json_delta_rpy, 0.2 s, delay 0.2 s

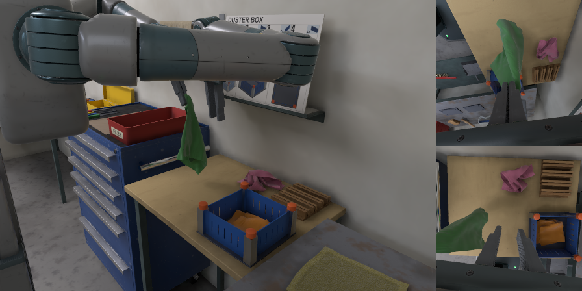R 529 -33 1156, 13 2 -99, 1 -100 -1, 33. L 491 107 1179, 6 -55 -83, 99 10 0, 2. Base. Camera -32 -847 1428, 54 77 -36, 82 -57 1

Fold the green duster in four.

{"right": {"position": {"x": -0.3, "y": -4.1, "z": -2.0}, "rotation": {"roll": 0.9, "pitch": -2.6, "yaw": 7.4}}, "left": {"position": {"x": -0.1, "y": 4.2, "z": 9.3}, "rotation": {"roll": 2.6, "pitch": -0.2, "yaw": 0.0}, "grip": 0.00}}
